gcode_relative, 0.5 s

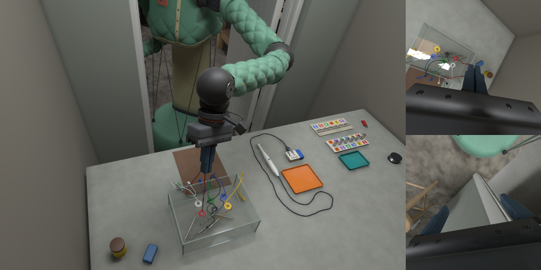R 306 -158 674, 13 10 -99, -18 98 8, 110. L 1021 566 1134, 43 14 -89, 80 -51 30, 2. Camera 1409 685 1678, -65 -23 -72, -39 92 6

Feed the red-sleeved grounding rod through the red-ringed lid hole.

T2 G91 G1 X-0.2 Y1.1 Z-27.9 A0.0 B0.1 C-1.0 S4.5
